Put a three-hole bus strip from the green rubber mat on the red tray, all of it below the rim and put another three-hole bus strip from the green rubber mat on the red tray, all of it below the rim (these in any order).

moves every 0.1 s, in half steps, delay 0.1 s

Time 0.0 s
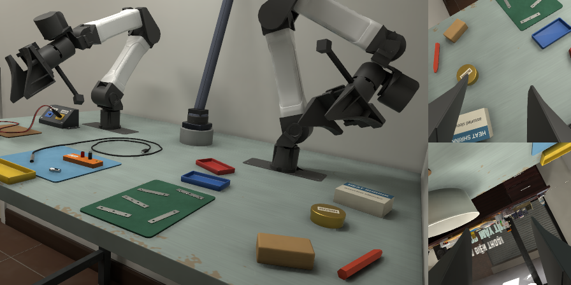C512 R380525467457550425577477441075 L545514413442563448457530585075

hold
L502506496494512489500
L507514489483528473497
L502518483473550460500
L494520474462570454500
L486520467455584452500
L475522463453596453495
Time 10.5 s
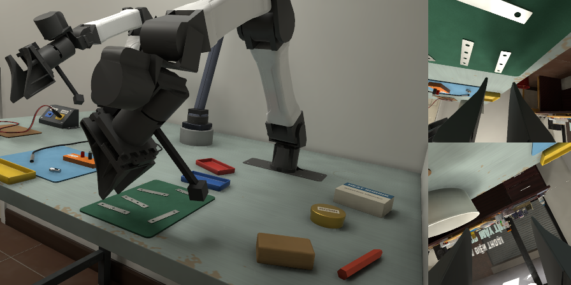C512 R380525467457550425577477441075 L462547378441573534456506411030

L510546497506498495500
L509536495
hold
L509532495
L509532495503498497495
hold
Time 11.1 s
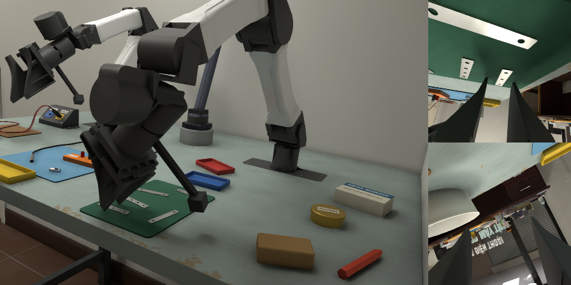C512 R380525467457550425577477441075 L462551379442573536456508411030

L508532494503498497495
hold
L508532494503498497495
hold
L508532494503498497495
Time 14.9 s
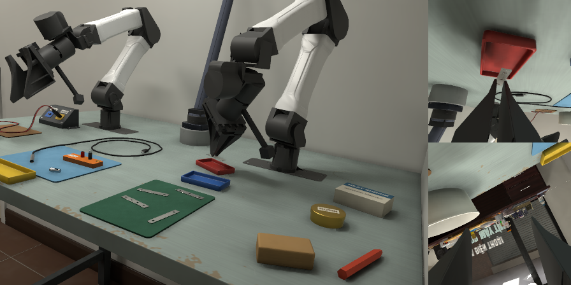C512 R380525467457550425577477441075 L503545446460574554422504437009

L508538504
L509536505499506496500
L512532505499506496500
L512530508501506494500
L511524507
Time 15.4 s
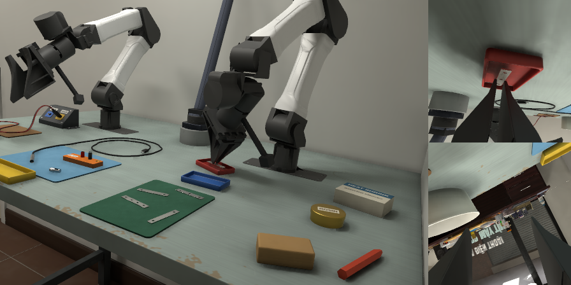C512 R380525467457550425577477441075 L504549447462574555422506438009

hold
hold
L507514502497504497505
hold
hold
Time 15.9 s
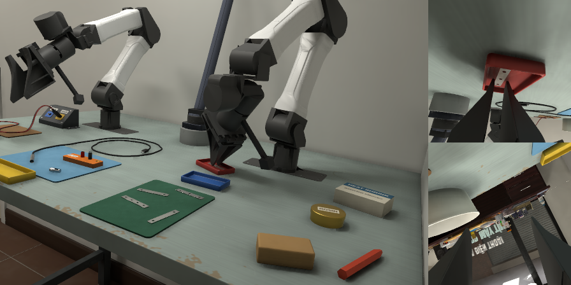C512 R380525467457550425577477441075 L504550448462574556422506438014

hold
L504488499
L502462493497502497500
L497436471499498496500
L488418445499494496506
L482430412497486497500
L481458389501482494505
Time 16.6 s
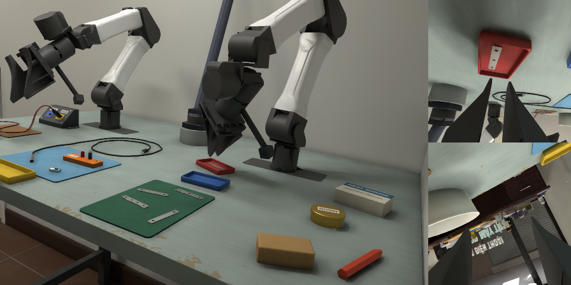C512 R380525467457550425577477441075 L502542443460574554424505436020

L481488373501480494500
L472502359496480498505
L464506346491478502500
L460508341488478502500
L462518350488476502500
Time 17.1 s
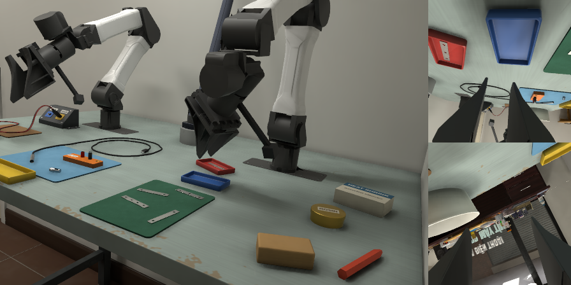C512 R380525467457550425577477441075 L496539421453574548435508424030

L466528365491478502500
L476538393494480499500
L484540420
L490532446496488498500
hold
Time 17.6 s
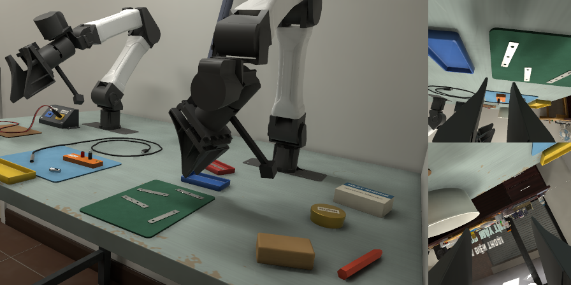C512 R380525467457550425577477441075 L491543402447574541443506418030

hold
hold
L502524490500496497500
L504540499505496496500
L507552505506496495500
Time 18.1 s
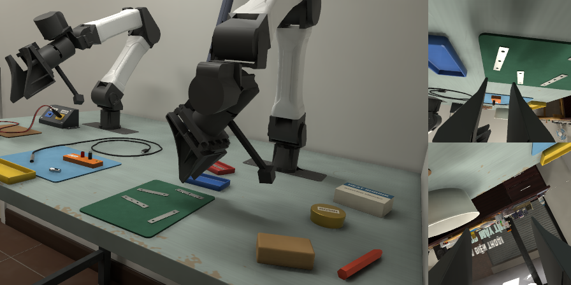C512 R380525467457550425577477441075 L490545400446574540444504417030

L510560510
L512556511511496494500
L509546508
L507534502506496495500
hold
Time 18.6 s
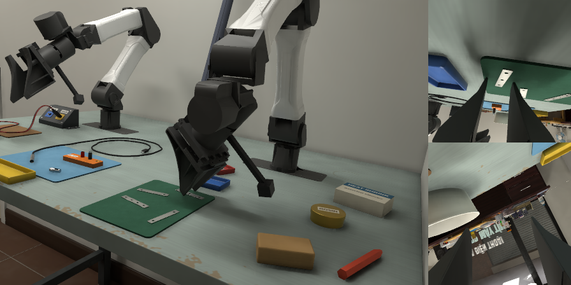C512 R380525467457550425577477441075 L491551401448574542445508417030

hold
L506526501505498496495
hold
L506528501505498496495
hold
L506528501505498496495
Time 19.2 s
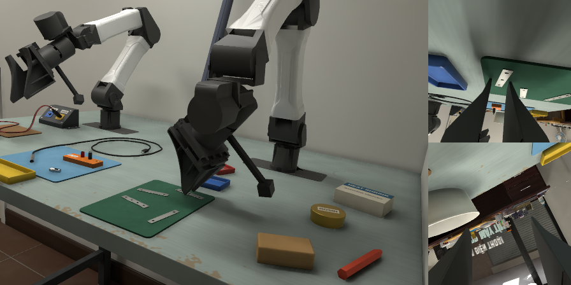C512 R380525467457550425577477441075 L491551401447574542445508417021

hold
L507528502505498496495
hold
L507528502505498496497
hold
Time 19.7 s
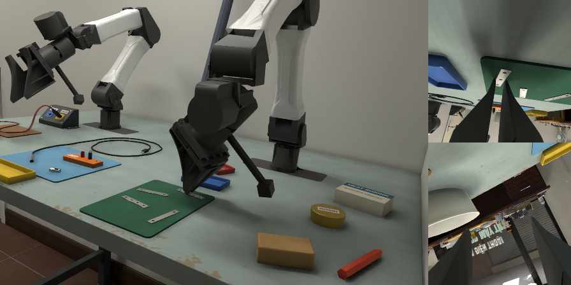C512 R380525467457550425577477441075 L491551401447574542445508417009

L507528502505498496497
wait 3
L506496501502498496500
L504464502500500497500
L506432516499504498500
L509408536497510500500
L520408569493518501500
L531430607493526498500
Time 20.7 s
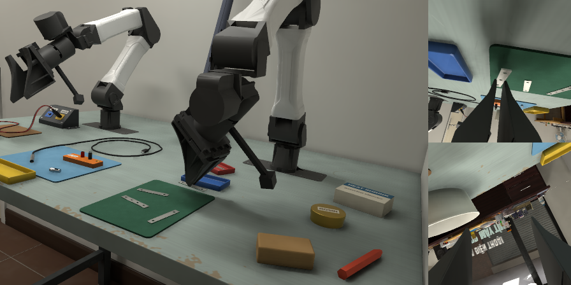C512 R380525467457550425577477441075 L492545403448574543444509417009

L538464634495532497500
L549496654498534491500
L549512648498532491500
L541510632492528494500
L533514613492524496500
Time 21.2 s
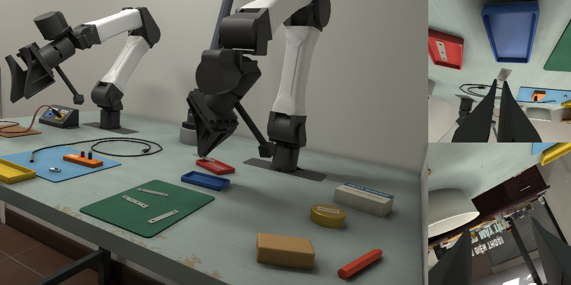C512 R380525467457550425577477441075 L497539426455575549430506428009

L529524598493518495500
L523532572496510495500
L517536549496506495500
L509528524
hold
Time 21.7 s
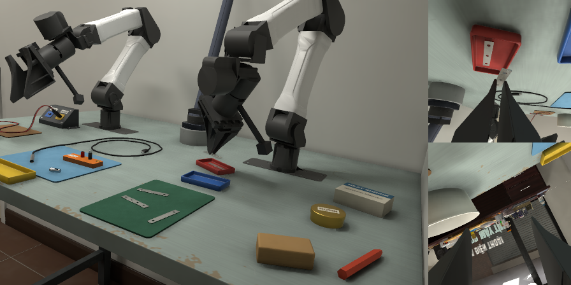C512 R380525467457550425577477441075 L502543444463575554422507438009

hold
hold
L496522495493500501500
L495536494
L499544498
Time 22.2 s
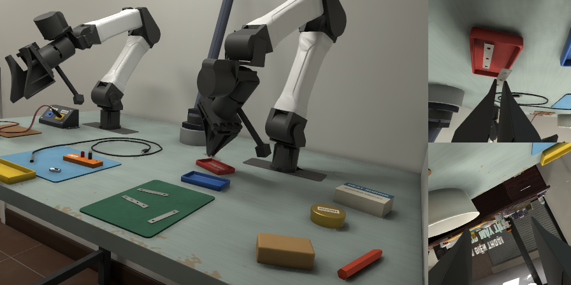C512 R380525467457550425577477441075 L501544444462575554422505437009

L504546502497500497500
L509542508499502493500
L513536510502502490500
L512528508
hold
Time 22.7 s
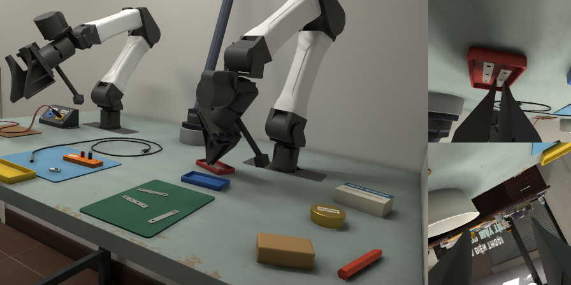C512 R380525467457550425577477441075 L502550445463575554422506438009

L508516504
hold
L508514504499500493505
hold
L509514505499500493500
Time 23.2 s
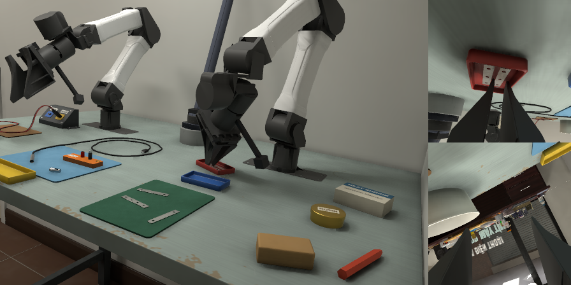C512 R380525467457550425577477441075 L502550445463575554422507438014

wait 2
L507492502499500496500
L504468499
L506438495499494496500
L509410485497488497521
L514390476495478497500
L528386474498468494539
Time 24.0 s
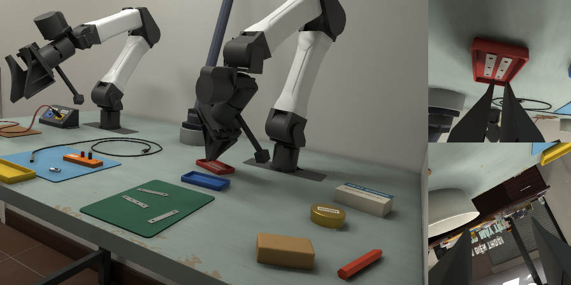C512 R380525467457550425577477441075 L501546445463575554423507437016

L541396477501462489500
L547408482504462486520
L544424487506468485500
L539440494507474486500
L530458499
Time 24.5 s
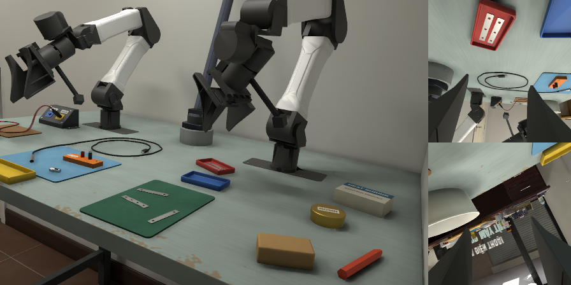C512 R380525467457550425577477441075 L504528439452576544436504424075

hold
hold
L513488500
hold
hold
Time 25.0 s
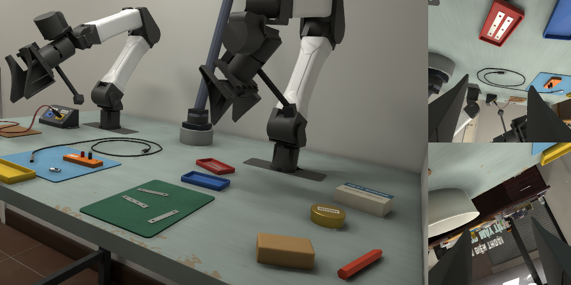C512 R380525467457550425577477441075 L506524439453576544440509420075

hold
hold
hold
hold
hold
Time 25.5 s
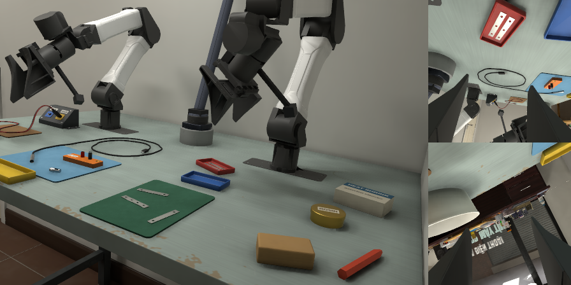C512 R380525467457550425577477441075 L507524440453576545440510420075

hold
hold
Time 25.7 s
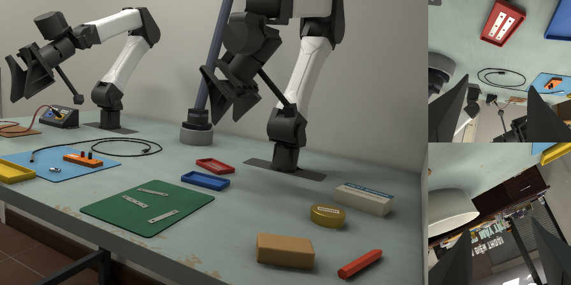C512 R380525467457550425577477441075 L507524440453576545440510420075

hold
hold
hold
hold
hold
hold
hold
hold
hold
hold
hold
hold
hold
hold
hold
hold
hold
hold
hold
hold
hold
L506490492495496497500
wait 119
done
